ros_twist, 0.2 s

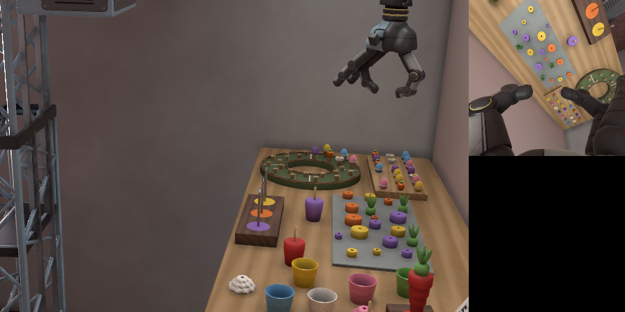R 811 19 346, 0 0 -100, -70 71 1, 49, tips 0 -37 158, 30 125 156, 0 35 160, -30 125 156. Base. Camera 415 -1494 636, 2 96 -29, 100 -1 3

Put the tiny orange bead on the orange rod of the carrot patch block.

twist: {linear: {x: 0.001, y: 0.000, z: -0.029}, angular: {x: 0.00, y: 0.00, z: 0.00}}
gripper: {position: 0.049}
thumb: {thumb_x: 0.000, thumb_y: 0.000, thumb_z: 0.000}
index: {index_x: 0.000, index_y: 0.000, index_z: 0.000}
middle: {middle_x: 0.000, middle_y: 0.000, middle_z: 0.000}
ring: {ring_x: 0.000, ring_y: 0.000, ring_z: 0.000}
cmd_vel: {linear: {x: 0.000, y: 0.000}, angular: {z: 0.00}}
